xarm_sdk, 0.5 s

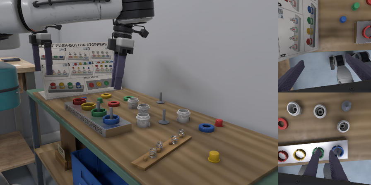R 432 -171 155, -14 6 -99, -35 -94 -1, 27. L 341 260 166, 0 0 -100, 0 -100 0, 128. Base. Camera -78 -865 344, 65 72 -25, 75 -67 0
right.set_servo_cartesian([432.3, -171.4, 154.9, -179.7, 8.7, -20.5])
right.set_gripper_position(182)
left.set_servo_cartesian([340.5, 260.2, 165.5, 180.0, 0.0, 0.0])
left.set_gripper_position(850)
base.move(0.0, 0.0, 0.0)

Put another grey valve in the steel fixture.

right.set_servo_cartesian([513.7, -246.0, 116.4, -179.8, 2.8, -10.9])
left.set_servo_cartesian([340.6, 260.2, 165.6, 180.0, 0.0, 0.0])
base.move(-0.1, 0.0, 0.0)
